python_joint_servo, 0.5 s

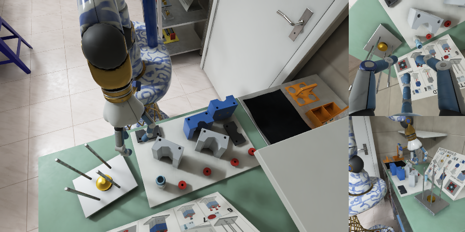R joints 22 -2 15 121 0 43 -36, 463 -46 1074, 31 -4 -95, 83 50 25, 47, tips 0 -31 146, 27 16 146, -27 16 147. Torso joints 539. Base. Camera 671 -16 1535, -46 19 -87, 33 94 3
arm.servo_j([0.383, -0.031, 0.270, 2.106, 0.001, 0.748, -0.628])
arm.gripper.move(0.047)
arm.move_thumb(0.000, -0.031, 0.146)
arm.move_index(0.027, 0.016, 0.146)
arm.move_middle(-0.027, 0.016, 0.147)
torso.move(0.539)
base.move(0.000, 0.000, 0.000)

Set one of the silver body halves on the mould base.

arm.servo_j([0.273, 0.014, 0.334, 2.171, -0.069, 0.691, -1.399])
arm.move_index(0.028, 0.016, 0.146)
arm.move_middle(-0.027, 0.016, 0.146)
